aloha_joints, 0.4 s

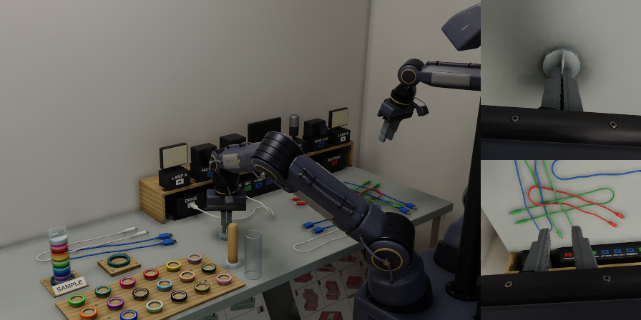R joints -32 -2 -10 101 -26 72 25, 407 -198 1047, 31 0 -95, 0 100 0, 25. L joints 33 40 36 81 -42 63 -23, 552 314 828, 11 -8 -99, 59 81 0, 1. Torso joints 398. Base. Camera -703 1240 1593, 74 -58 -34, -61 -79 0
[0.574, 0.690, 0.624, 1.415, -0.730, 1.106, -0.408, 0.01, -0.557, -0.038, -0.175, 1.758, -0.459, 1.265, 0.431, 0.22, 0.398, 0.000, 0.000, 0.000]

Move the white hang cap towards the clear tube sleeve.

[0.578, 0.624, 0.643, 1.439, -0.694, 1.142, -0.413, 0.02, -0.557, -0.039, -0.175, 1.759, -0.459, 1.265, 0.432, 0.22, 0.398, 0.000, 0.000, 0.000]
